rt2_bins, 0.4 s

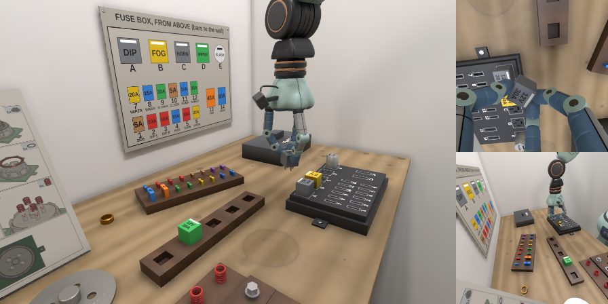R 362 -189 114, 1 0 -100, 66 -75 0, 17, tips 0 -33 146, 6 5 145, -6 5 145. Base. Camera 241 308 282, 44 -84 -31, -89 -45 -4

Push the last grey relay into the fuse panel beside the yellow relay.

0 99 88 119 129 128 225 252 128 128 128 129 127 128 128 127 128 128 128 128
